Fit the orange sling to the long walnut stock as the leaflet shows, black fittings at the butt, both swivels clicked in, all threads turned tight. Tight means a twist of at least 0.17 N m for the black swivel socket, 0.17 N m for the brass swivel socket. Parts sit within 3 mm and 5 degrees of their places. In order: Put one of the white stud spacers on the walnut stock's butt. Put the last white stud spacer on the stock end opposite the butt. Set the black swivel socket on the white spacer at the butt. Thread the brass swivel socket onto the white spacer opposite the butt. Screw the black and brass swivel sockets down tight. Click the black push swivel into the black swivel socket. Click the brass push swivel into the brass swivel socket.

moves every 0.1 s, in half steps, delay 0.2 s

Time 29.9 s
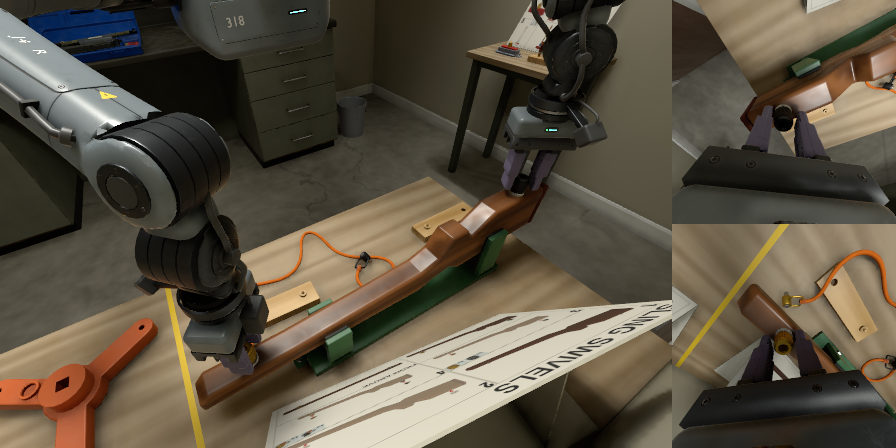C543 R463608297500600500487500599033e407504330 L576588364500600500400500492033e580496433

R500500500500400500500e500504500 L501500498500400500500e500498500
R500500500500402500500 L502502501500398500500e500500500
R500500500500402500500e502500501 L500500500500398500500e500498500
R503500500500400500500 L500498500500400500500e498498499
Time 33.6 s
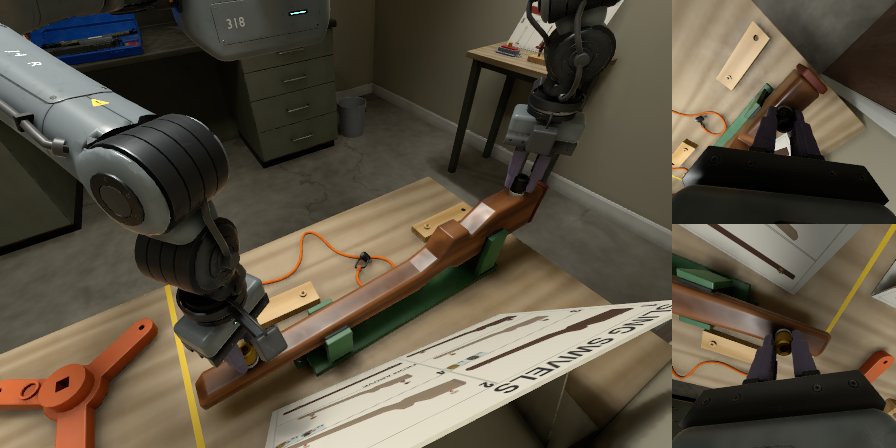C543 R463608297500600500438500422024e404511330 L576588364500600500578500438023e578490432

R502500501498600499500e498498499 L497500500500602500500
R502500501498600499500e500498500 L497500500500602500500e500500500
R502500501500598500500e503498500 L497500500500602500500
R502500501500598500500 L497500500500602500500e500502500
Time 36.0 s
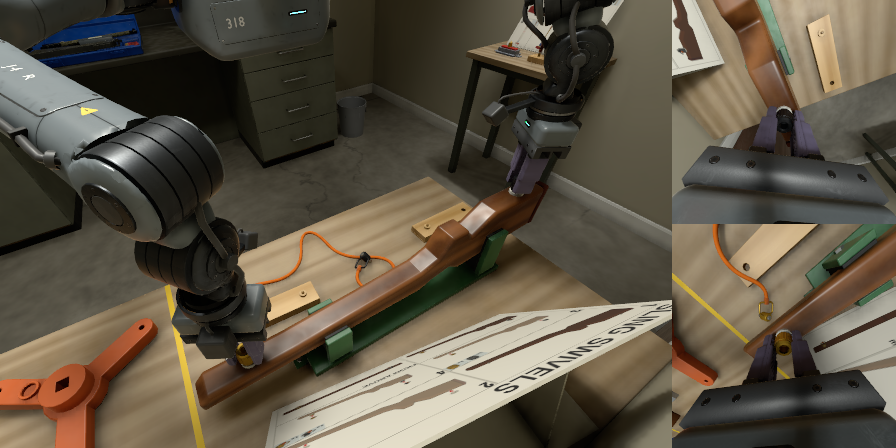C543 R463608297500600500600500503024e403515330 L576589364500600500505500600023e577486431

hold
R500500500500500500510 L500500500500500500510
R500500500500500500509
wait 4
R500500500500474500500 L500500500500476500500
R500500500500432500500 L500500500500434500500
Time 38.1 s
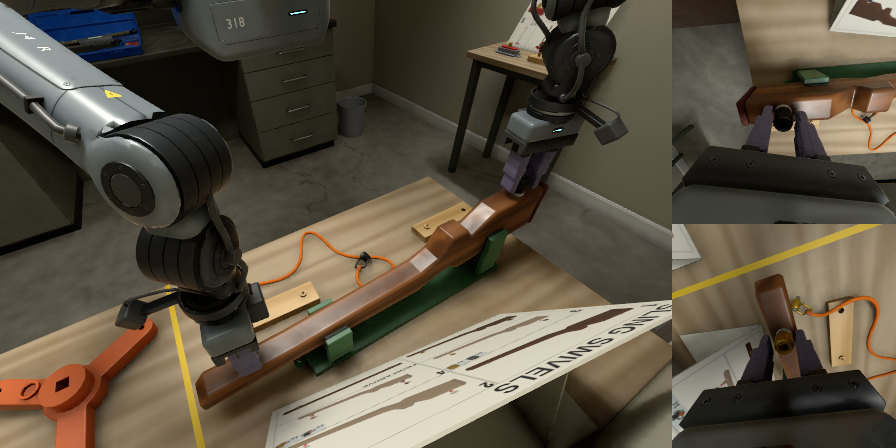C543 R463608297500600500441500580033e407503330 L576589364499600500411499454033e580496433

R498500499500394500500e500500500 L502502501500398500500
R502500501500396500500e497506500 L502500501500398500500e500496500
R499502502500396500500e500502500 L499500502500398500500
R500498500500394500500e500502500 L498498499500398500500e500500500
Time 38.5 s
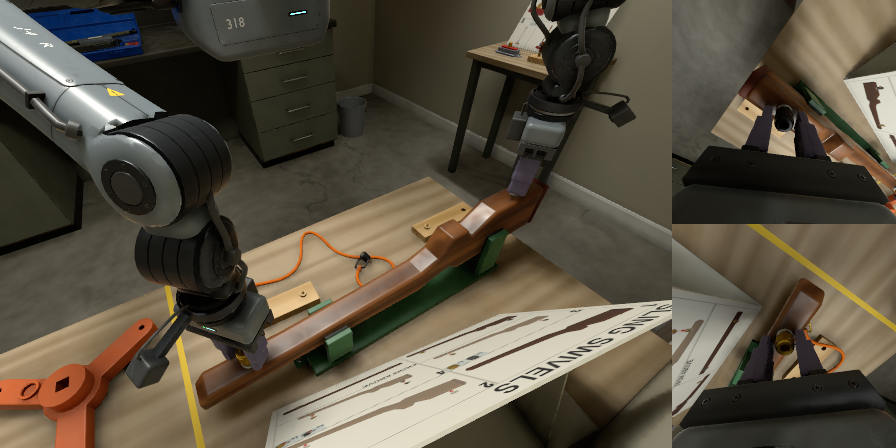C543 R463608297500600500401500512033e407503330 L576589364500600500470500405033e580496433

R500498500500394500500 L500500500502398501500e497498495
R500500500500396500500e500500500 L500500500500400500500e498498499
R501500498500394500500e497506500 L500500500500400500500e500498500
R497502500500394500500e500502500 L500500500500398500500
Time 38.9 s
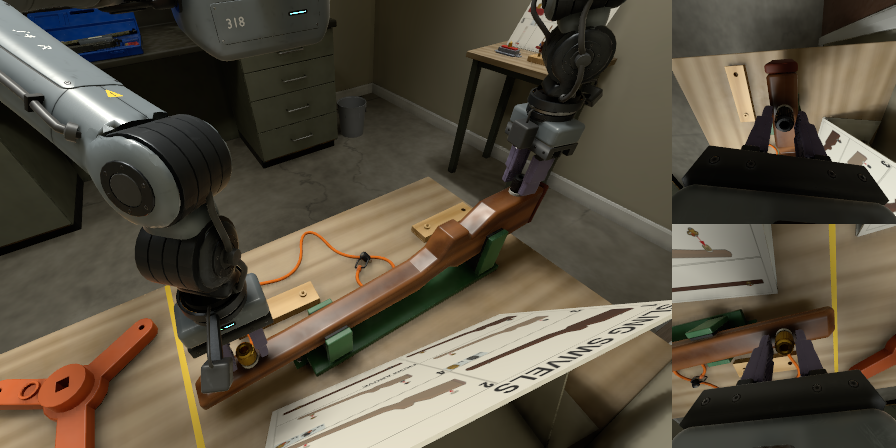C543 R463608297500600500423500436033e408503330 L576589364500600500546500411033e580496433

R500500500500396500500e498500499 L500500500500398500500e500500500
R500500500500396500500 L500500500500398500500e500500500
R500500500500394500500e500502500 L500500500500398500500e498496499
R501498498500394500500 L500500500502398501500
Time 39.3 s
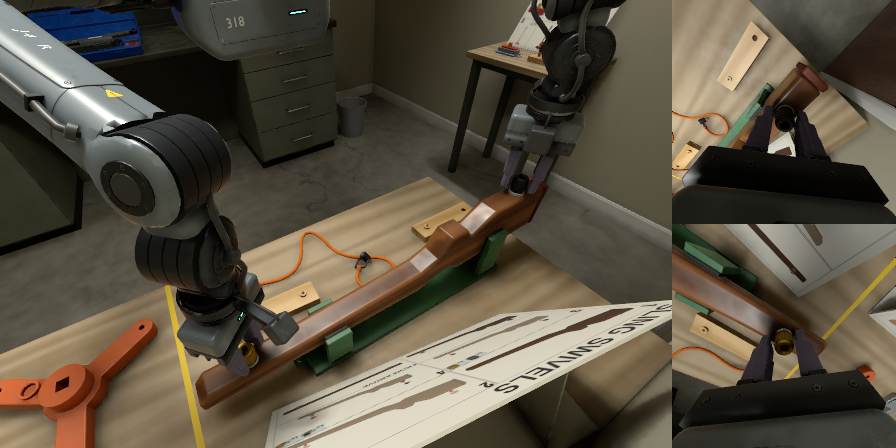C543 R463608297500600500483500401033e407503330 L576589364500600500592500460033e580496433

R500502500500396500500 L500500500500398500500e500502500
R503498500500394500500 L502502501500398500500e498496499
R499500502500418500500 L500498500500422500500
R500500500500462500500 L500498500500464500500
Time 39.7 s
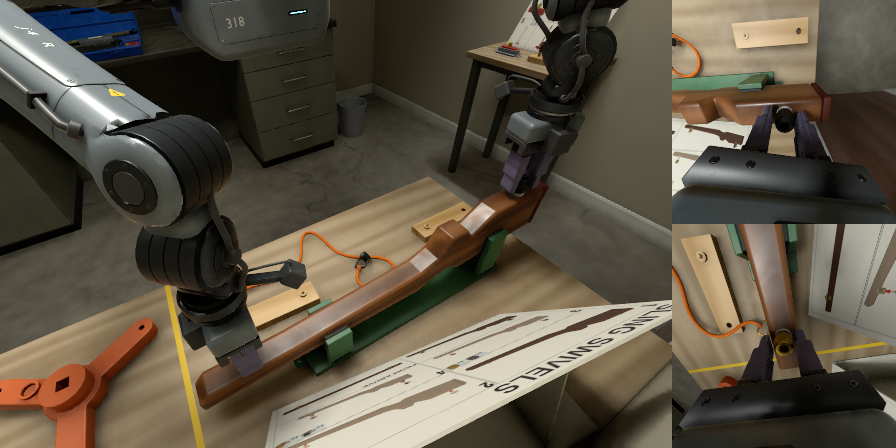C543 R464608297500600500568500426033e409500331 L576589364500600500589500546033e580496433

hold
L500500500500500500500
hold
hold
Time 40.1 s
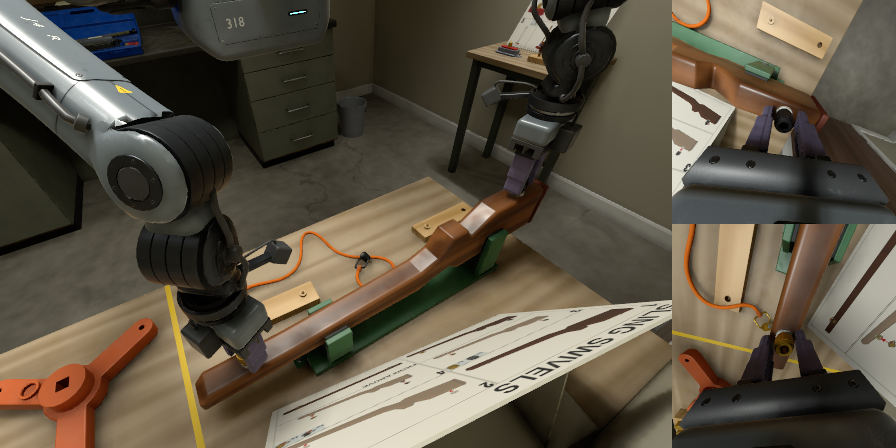C543 R463608297500600500585500447033e410499331 L576588364500600500574500567033e581497433

R500500500500500500467 L500500500500500500467
hold
hold
hold
hold
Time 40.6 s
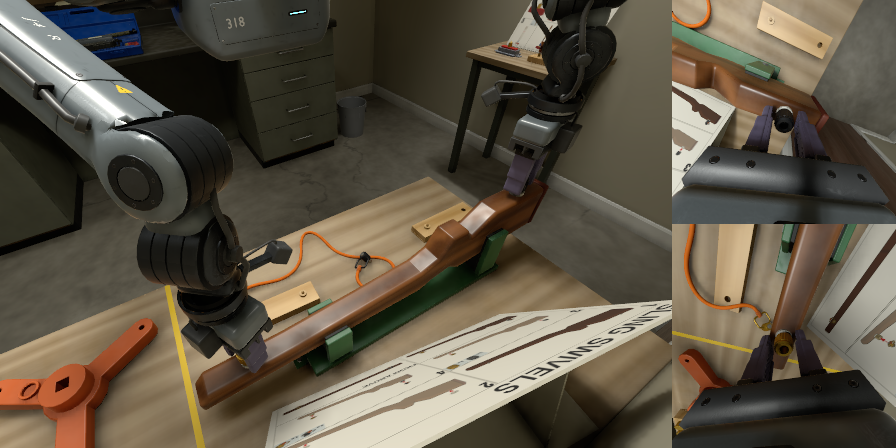C543 R463608297500600500585500447024e410499331 L576589364500600500574500567033e581497433

hold
hold
hold
R500500500500524500500 L501500498500524500500
R500500500500568500500 L501500498500566500500
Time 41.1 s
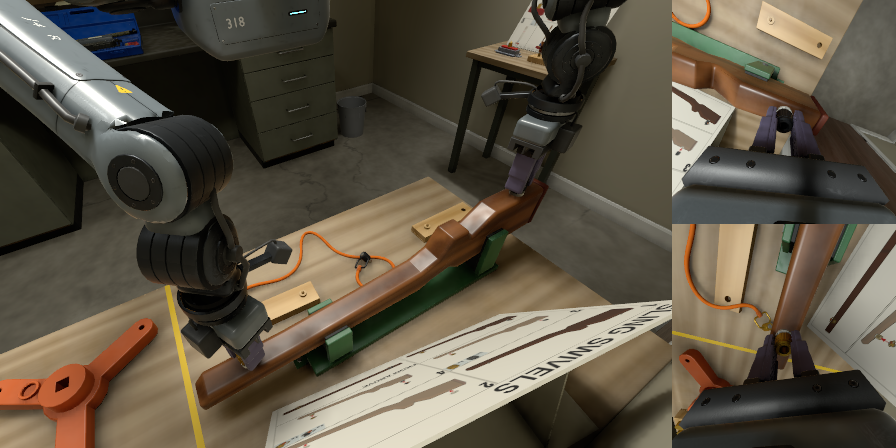C543 R463608297500600500585500447023e410499331 L576589364500600500574500567023e581497433

R500500500500596500500 L501500498500594500500
R500500500500604500500 L500500500500602500500e492476497
R500500500500604500500 L498500499500602500500
R500500500500604500500 L498500499500602500500
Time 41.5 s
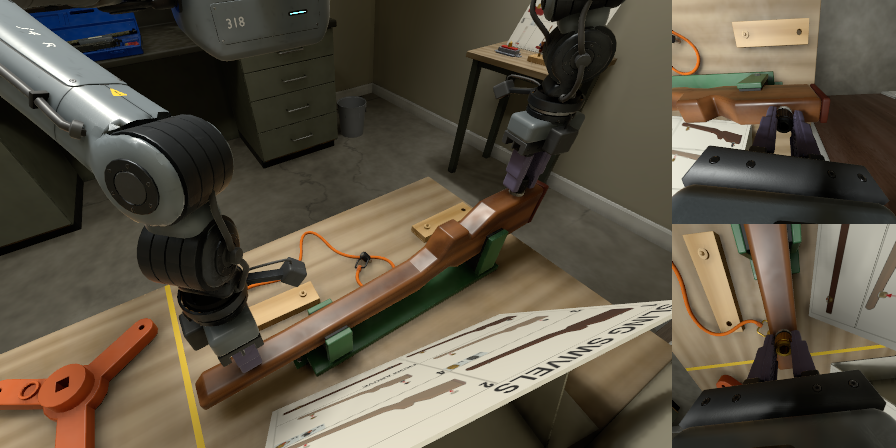C543 R463608297500600500536500407023e408503330 L576589364500600500599500511023e580493433

R500500500500604500500 L498500499499602502500
R500500500498604499500 L498500499499602502500
R500500500498604499500 L498500499500602500500e498498499
R499500502500604500500 L497500498500602500500
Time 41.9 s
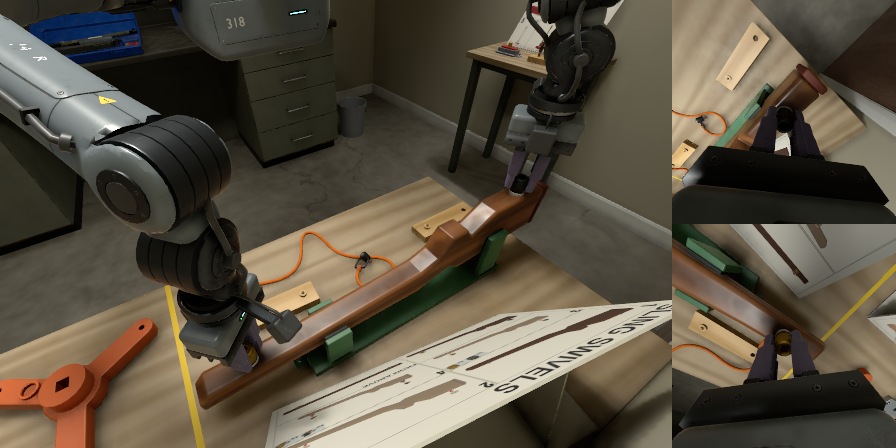C543 R463608297500600500467500406023e406508330 L576589364500600500584500446023e578490432

R499500502500604500500 L496500499499602502500e500500500
R500500503500604500500e497506500 L497500500499602502500e502502501
R500500503498604499500e500496500 L497500500500602500500e500502500
R500500503498602499500 L497500500500602500500
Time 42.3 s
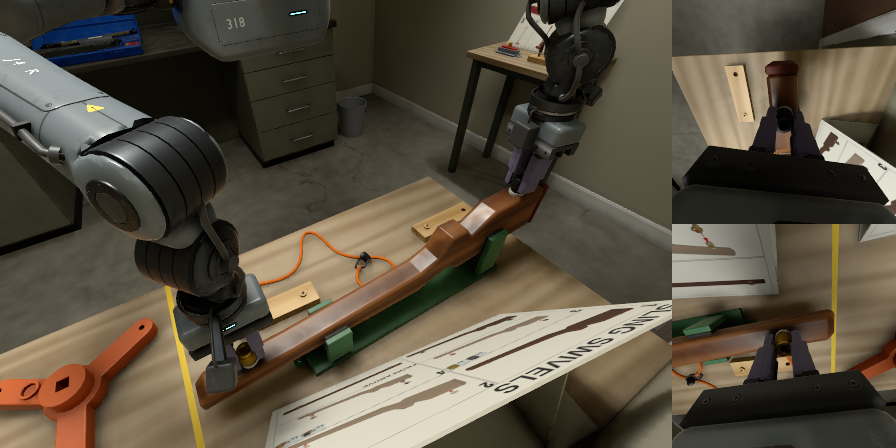C543 R463608297500600500405500468023e404513330 L576589364500600500511500401023e578490432

R500500503500604500500e500502500 L496500502502602501500e501506498
R502500501500604500500 L496500502502602501500
R502500501500604500500e503496500 L496500502502602501500e500502500
R502500501500604500500 L496500502502602501500
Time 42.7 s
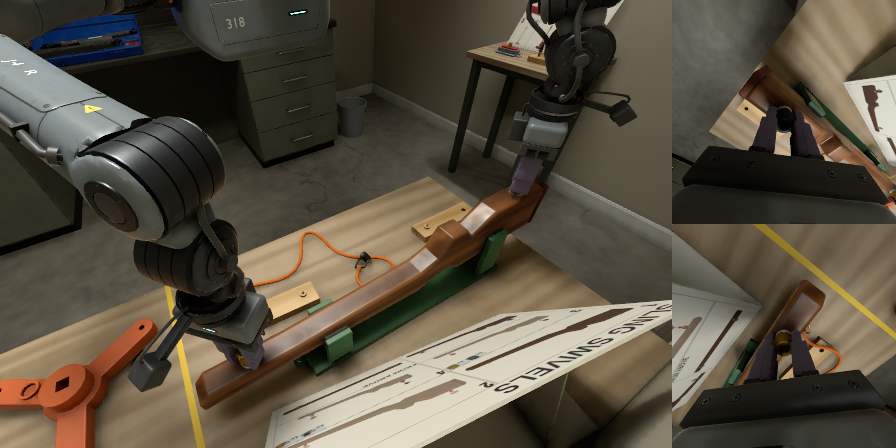C543 R463608297500600500411500546023e404513330 L576589363500600500437500422023e578490432

R502500501500604500500e500496500 L498500503502602501500e500500500
R502500501500604500500 L498500503502602501500
R502500501500604500500e503496500 L498500503502602501500e502504501
R502500501500604500500 L498500503500602500500
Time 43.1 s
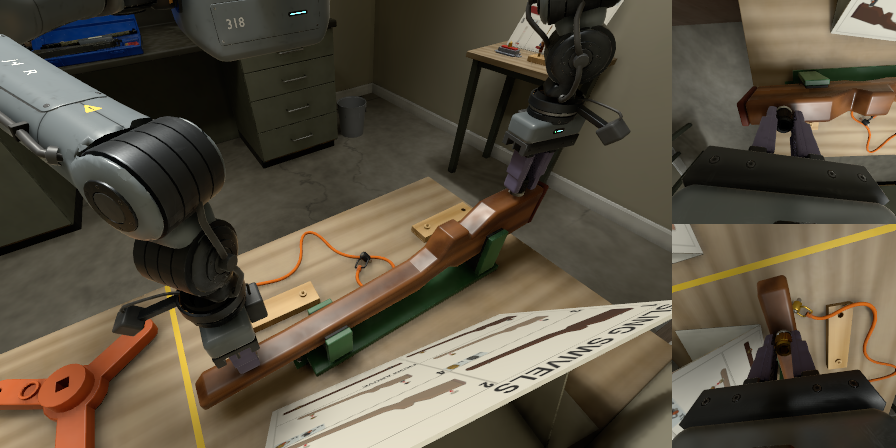C543 R463608297500600500462500592023e404513330 L576589363500600500402500480023e578490432

R503500500500604500500e503496500 L499500504500600500500e503502502
R503500500500604500500 L499500504500602500500
R503500500500604500500e503500500 L500500503500602500500e502502501
R503500500500604500500 L500500503500602500500
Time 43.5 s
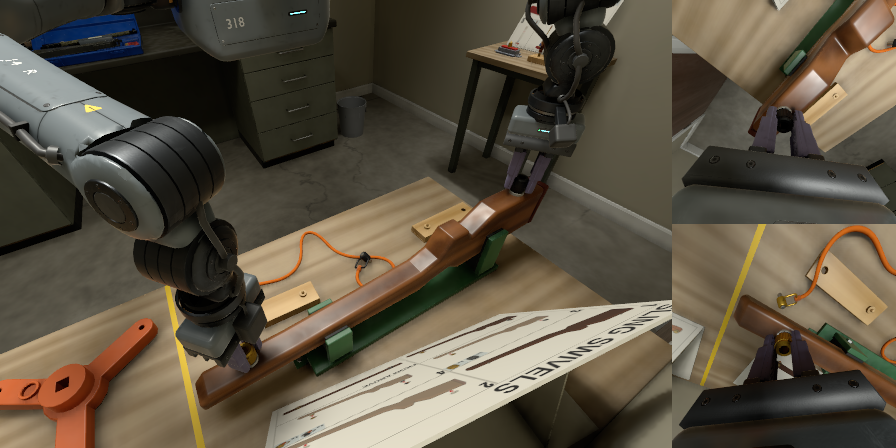C543 R463609297500600500540500592023e404513330 L576589363500600500416500555023e578490432

R503500500500604500500e500510500 L500500503500602500500
R503500500500606500500 L500500503500602500500
R501500498500582500500 L502500501500578500500
R501500498500538500500 L502500501500536500500
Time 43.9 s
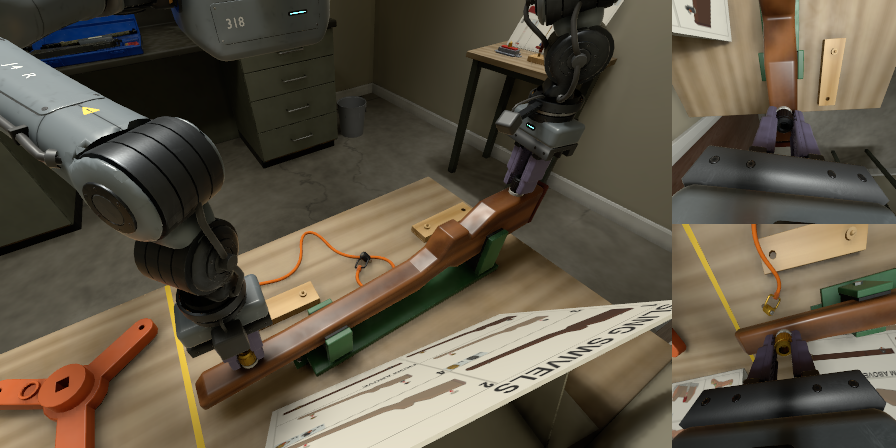C543 R463609297500600500597500525023e403515330 L576589364500600500490500600023e577487431

hold
hold
R501500498500498500510 L502500501500498500510
hold
hold
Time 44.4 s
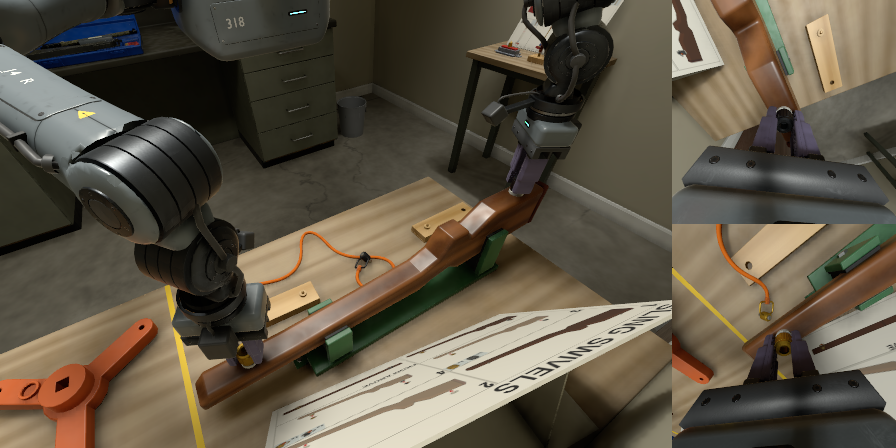C543 R463609297500600500600500508023e403516330 L576589364500600500506500600023e576486431

L500500500500500500500
hold
hold
R499500502500494500500 L500500500500492500500
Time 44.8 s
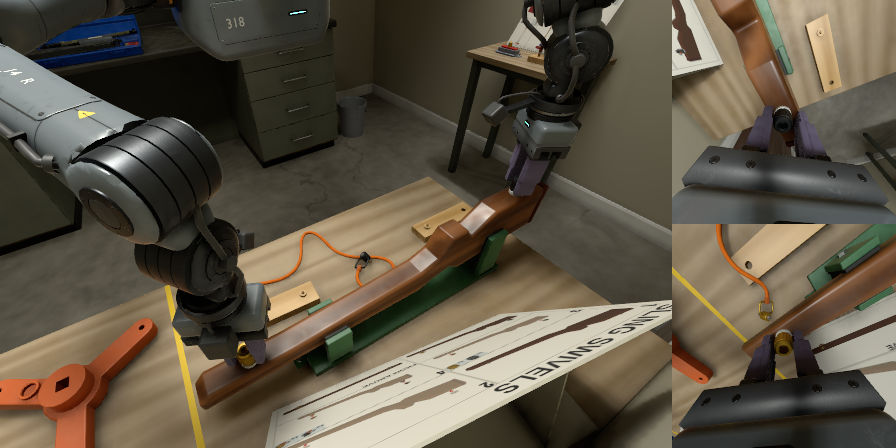C543 R463608297500600500600500509033e403516330 L576589364500600500506500600033e576486431

R500500500500456500500 L501500498500456500500
R500500500499418502500e508470499 L501500498500418500500
R500500500499402502500e513456500 L500500500500402500500
R500498500500398500500 L499500502500400500500
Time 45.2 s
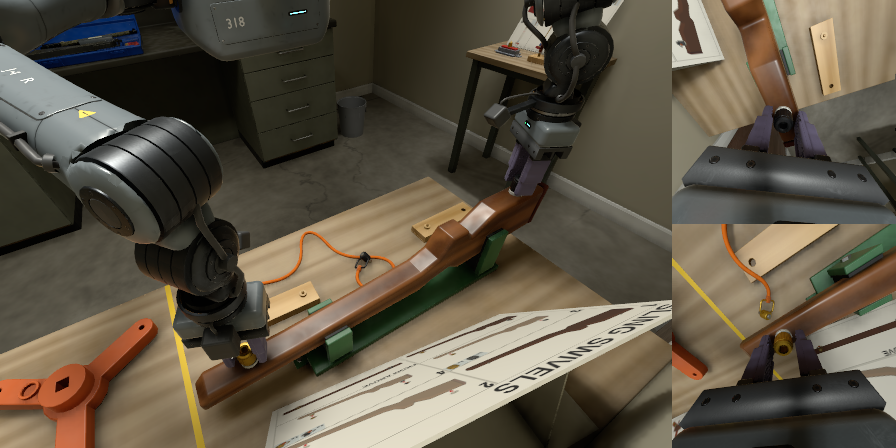C543 R463609297500600500595500532033e404513330 L576589364500600500482500598033e577488432

R498500499500398500500 L500500500500398500500
R500502500500398500500 L500500500500398500500
R500500500500398500500 L500500500500398500500
R500500500502398501500 L500500500500398500500
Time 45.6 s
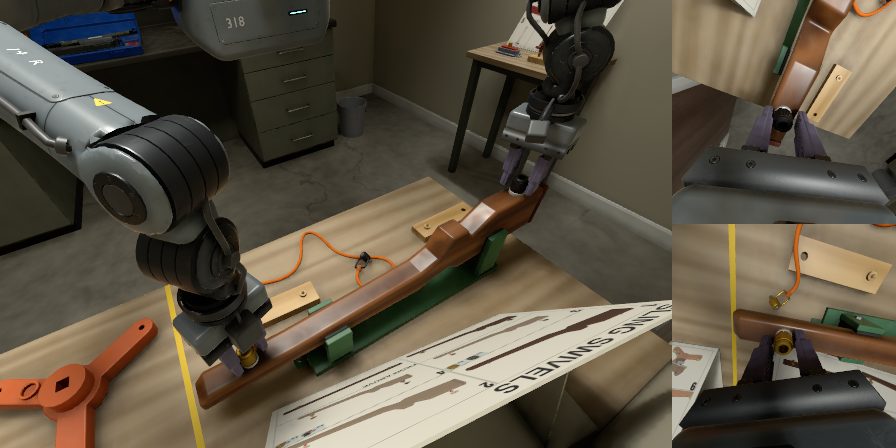C543 R463609297500600499545500589033e405508330 L576589364500600500418500558033e580493433

R500498500500400500500 L500502500502398501500
R502498501500400500500 L500500500502398501500e498498499
R497500500499398502500 L500500500501398498500
R500500500500398500500e503496500 L500498500501400498500e497494498
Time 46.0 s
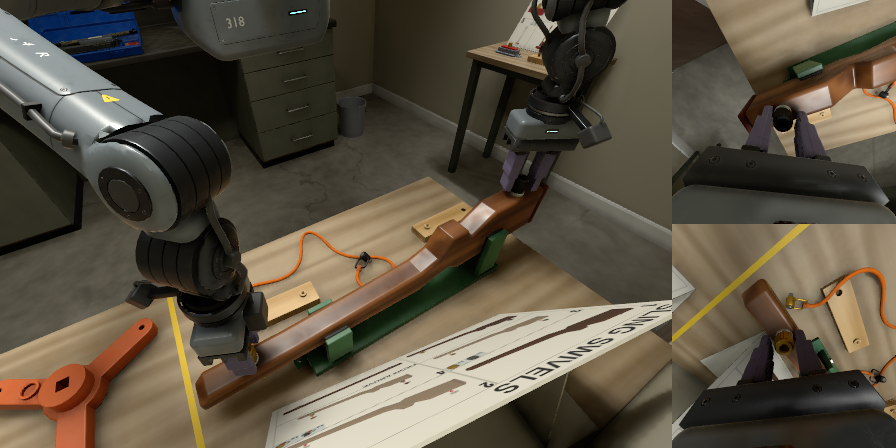C543 R464608297500600500478500598033e406505330 L576589364499600500400499493033e581497434

R500500500500398500500 L502502501500398500500
R500500500500398500500e500500500 L500500500500398500500e500500500
R503500500500398500500e498506499 L499500502500398500500e498498499
R498502499500400500500 L500498500500400500500e498496499
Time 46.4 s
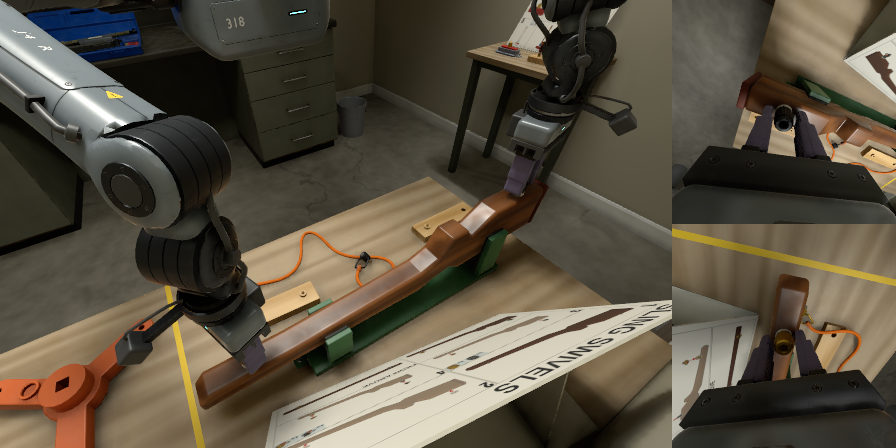C543 R463608297500600500411500545033e408503330 L576589364500600500443500418033e580496433

R500500500500400500500e500502500 L500500500500398500500e498496499
R500498500500398500500 L500500500500398500500
R497500500500398500500e498502499 L500500500500400500500e500502500
R501498498500398500500e498506499 L500502500500400500500e498498499
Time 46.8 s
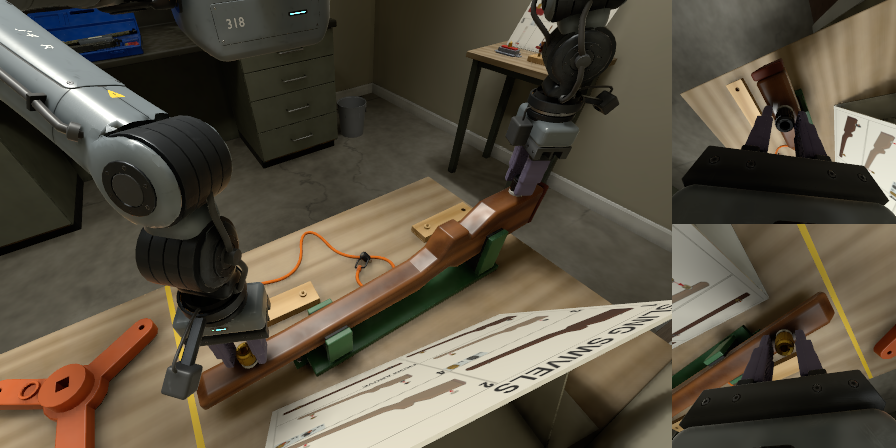C543 R463609297500600500405500469033e408503330 L576589364500600500517500402033e581497434

R500502500500400500500 L501498498500398500500e498496499
R502500501500398500500e500498500 L500500500502398501500
R500500500500398500500 L500500500502398501500e498498499
R497502500500398500500e500504500 L500502503500398500500
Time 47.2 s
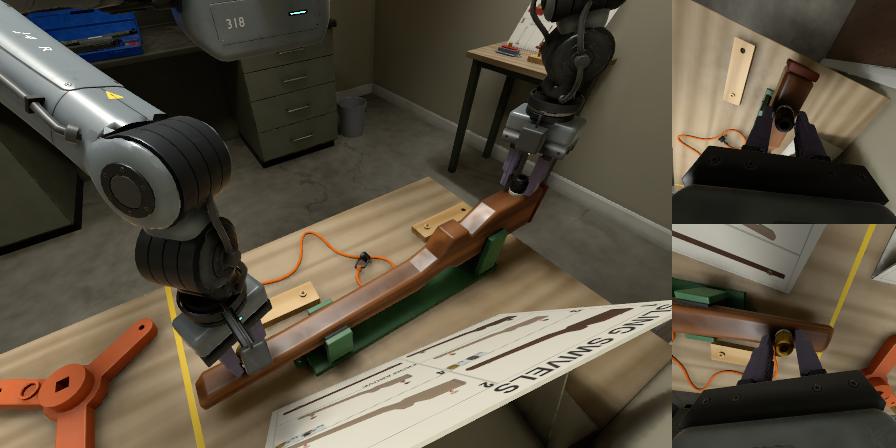C543 R463608297500600500455500411033e408503330 L576589364500600500582500442033e580497433

R502498501500398500500e498504499 L500498500500398500500e500500500
R500500500500398500500e500504500 L500500500500398500500e498498499
R501500498500398500500 L500500500500398500500
R500500500500406500500 L500500500500406500500
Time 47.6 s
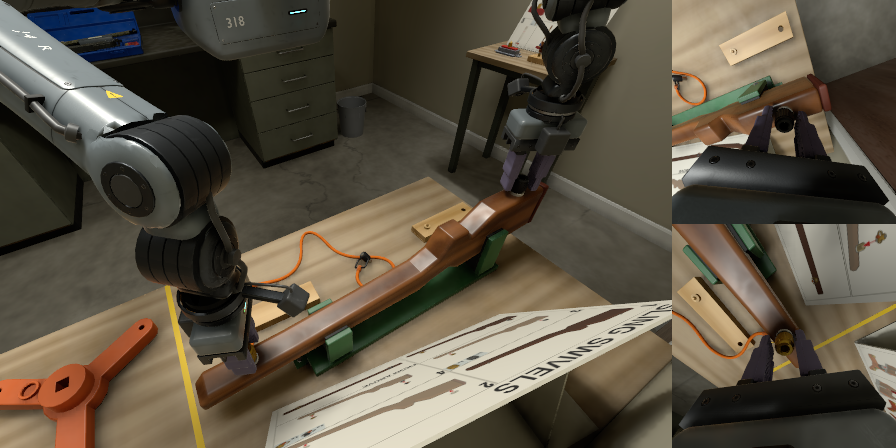C543 R463609297500600500531500405033e407503330 L576589364500600500599500517033e580496433

R500500500500442500500 L500500500500442500500
R498500499500480500500 L500500500500480500500
hold
hold
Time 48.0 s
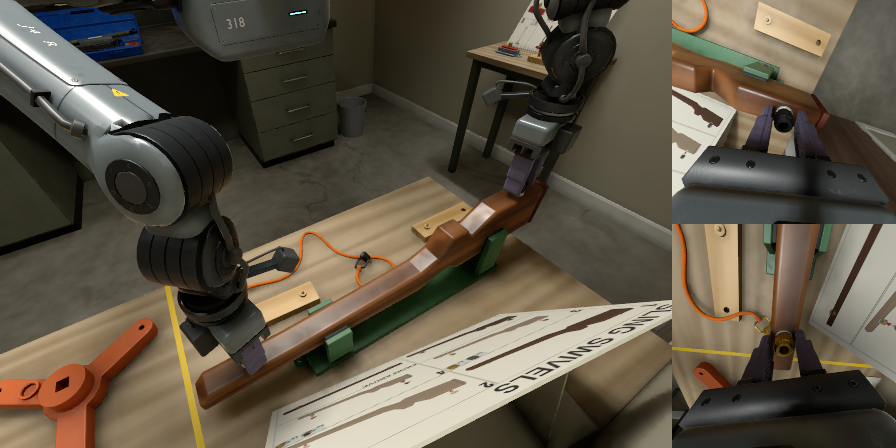C543 R463609297500600500576500436033e409501331 L576589364500600500575500566033e581499434

R500500500500502500467 L500500500500502500467
hold
hold
hold
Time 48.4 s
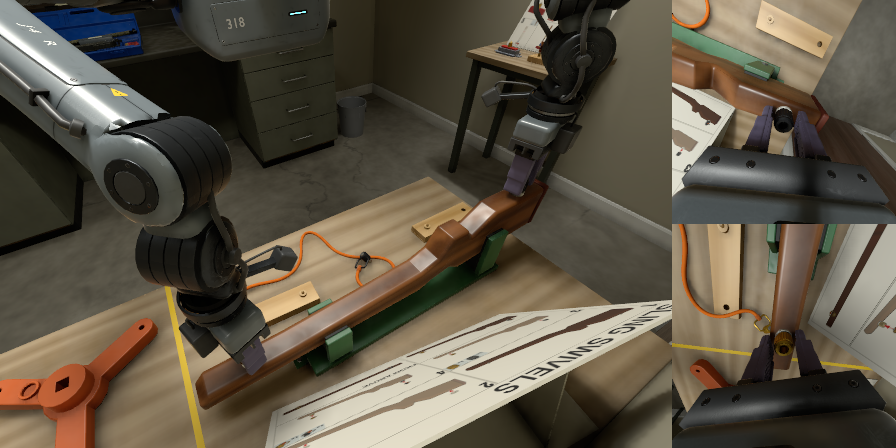C543 R463609297500600500577500436033e409501331 L576589364500600500575500566033e581499434

hold
hold
R500500500500506500500 L500500500500506500500
R500500500500544500500 L500500500500542500500
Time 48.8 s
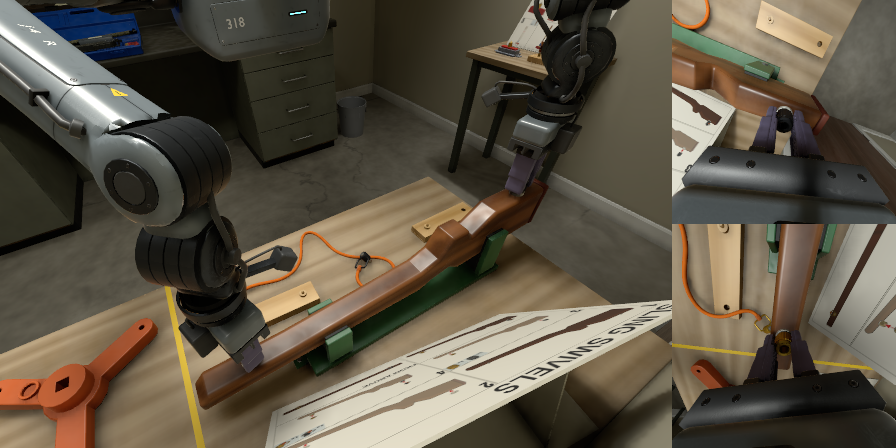C543 R463609297500600500576500435023e409501331 L576589364500600500575500566023e581499434

R500500500500584500500 L500500500500582500500e494480495
R500500500500600500500 L500500500500598500500
R500500500500602500500 L500500500500602500500
R500500500500602500500 L498500499500602500500e491478493
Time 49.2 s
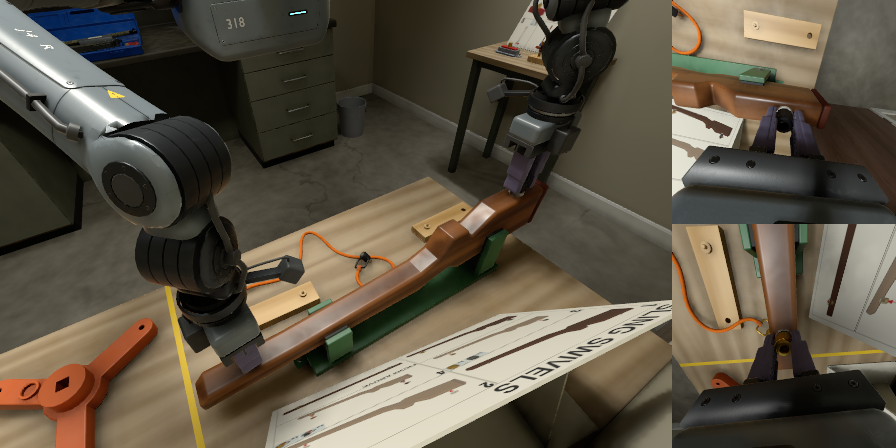C543 R463609297500600500542500409023e407504330 L576589364500600500596500529023e580496433

R500500500500600500500 L498500499500600500500
R502500501500602500500 L498500499500602500500
R502500501500602500500 L498500499500602500500
R502500501500602500500 L497500500500600500500
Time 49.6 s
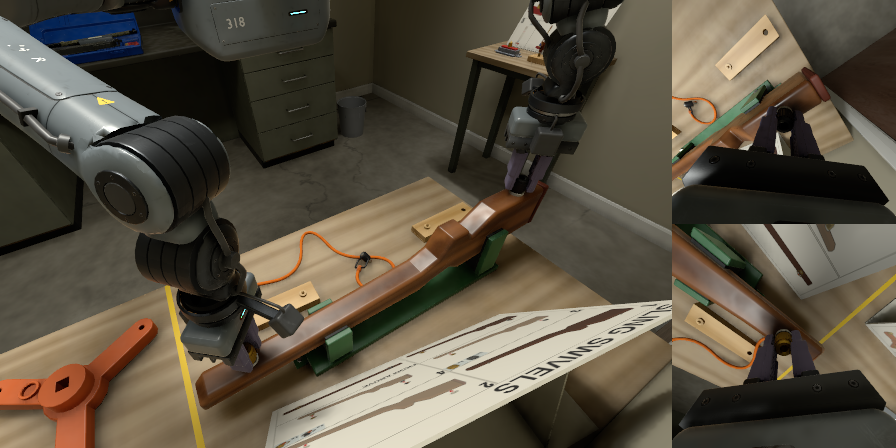C543 R463609297500600500475500403023e405508330 L576589364500600500593500463023e579492433

R502500501500602500500 L497500500500600500500e497494498
R502500501500602500500e500500500 L497500500500602500500e502502501
R502500501500602500500 L497500500500602500500
R502500501500602500500e500500500 L497500500500602500500e502502501
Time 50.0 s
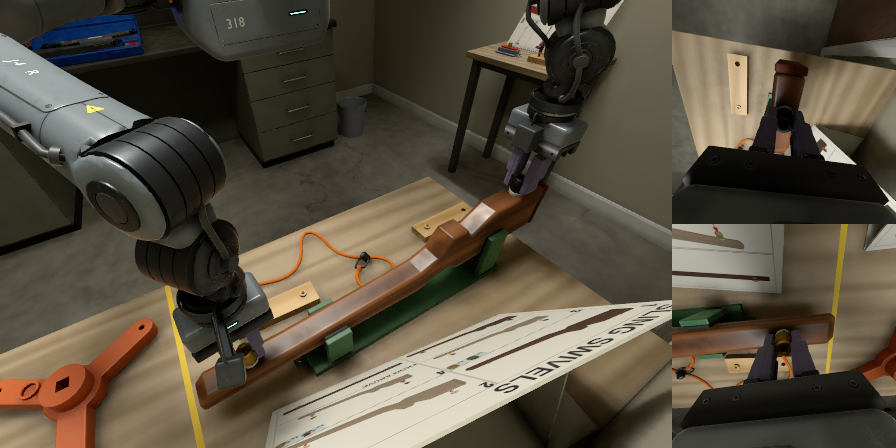C543 R463609297500600500409500458023e404513330 L576589364500600500530500405023e578490432

R502500501500602500500e500498500 L497500500500602500500e505508504
R502500501500602500500e502494501 L497500500500602500500
R502500501500602500500 L497500500500602500500e502502501
R502500501500602500500e500502500 L497500500500600500500
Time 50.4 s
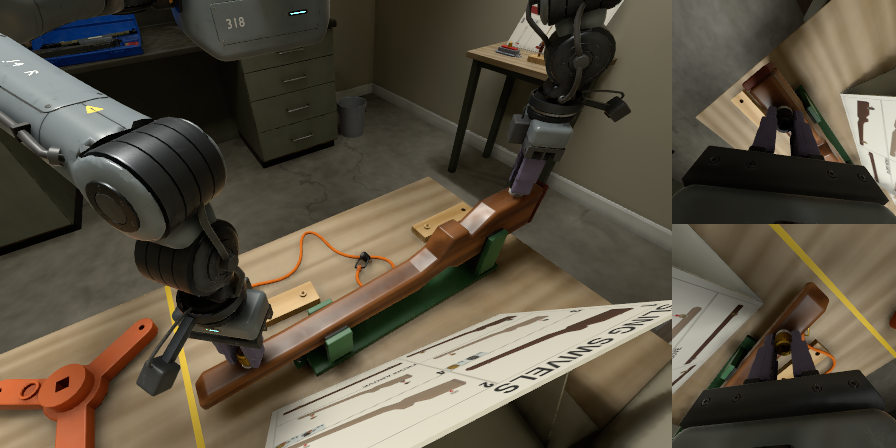C543 R463609297500600500406500535023e404512330 L576589364500600500454500411023e578489432

R502500501500602500500e500498500 L499500502500600500500e500500500
R502500501500602500500e500502500 L499500502500602500500e502502501
R502500501500602500500e500500500 L499500502500602500500e503506502
R502500501500602500500e499500502 L499500502500600500500
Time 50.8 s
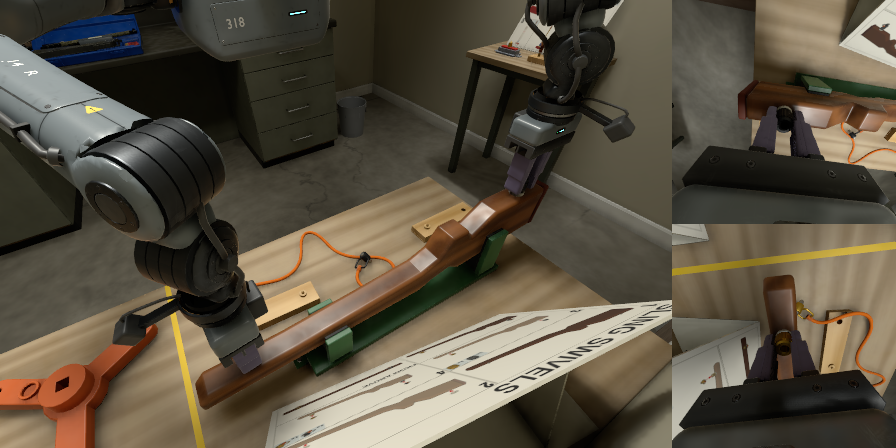C543 R463609297500600500450500587023e404513330 L576589363500600500408500460023e578490432

R502500501500602500500e503498500 L499500502502600501500e500500500
R502500501500602500500e504496498 L499500502502602501500
R502500501500602500500e503498500 L499500502500602500500e502502501
R502500501500602500500e501502498 L499500502500602500500
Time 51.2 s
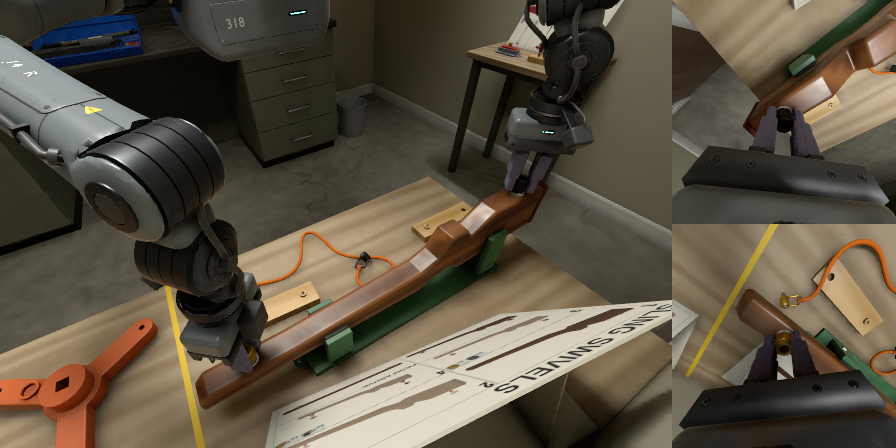C543 R463609297500600500536500593023e404513330 L576589363500600500411500545023e578489432

R502500501500604500500e500500500 L499500502502602501500e502506501
R502500501500604500500 L499500502502600501500
R502500501500594500500 L499500502500594500500
R502500501500558500500 L499500502500558500500
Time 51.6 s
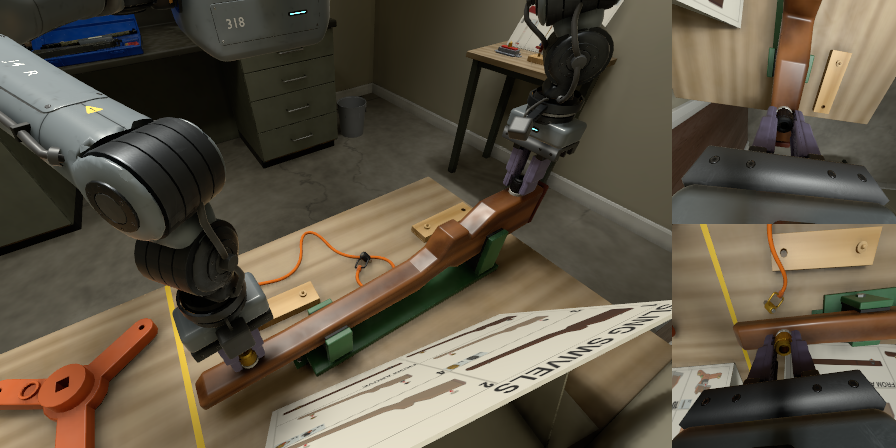C543 R463609297500600500587500549023e404513330 L576589364500600500460500592023e578490432

R500500500500520500500 L500500500502520501500
hold
hold
R502500501500500500510 L500500500500498500510
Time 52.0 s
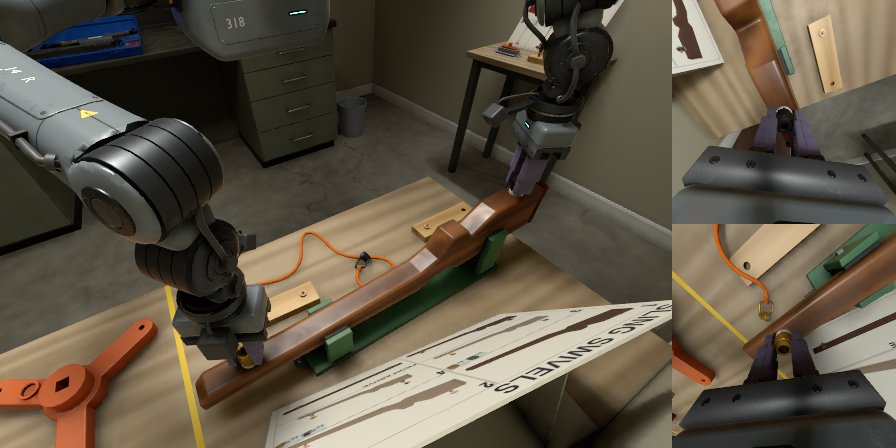C543 R463609297500600500600500505023e403515330 L576589364500600500505500600023e577488432

hold
hold
hold
hold
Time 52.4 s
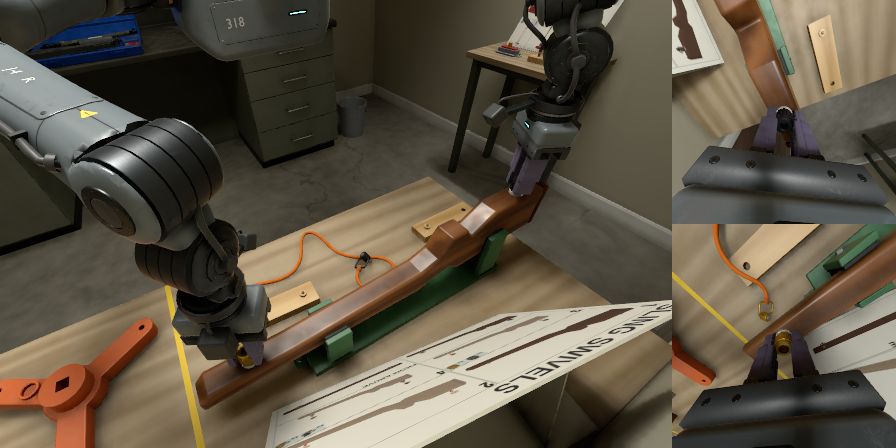C543 R463609297500600500600500505024e403515330 L576589364500600500504500600023e577488432

R498500499
R498500499500492500500 L502500501500494500500
R500500500500456500500e503484500 L502500501500456500500
R500500500500418500500 L500500500500418500500
